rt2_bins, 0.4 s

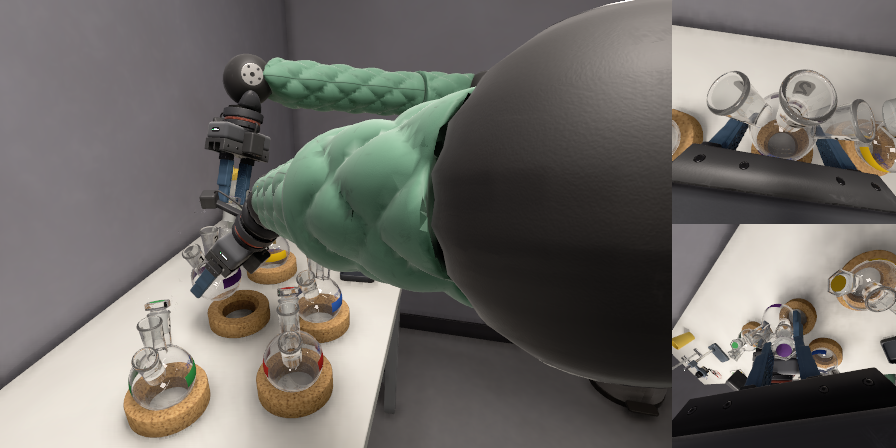R 1029 -88 217, 6 42 -91, -30 -86 -41, 29. L 1038 -17 93, 65 -8 -75, -14 -99 -2, 84. Camera 664 521 463, 25 -88 -41, -96 -26 -3

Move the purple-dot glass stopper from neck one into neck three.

0 127 127 126 128 128 128 229 129 127 127 127 130 127 101
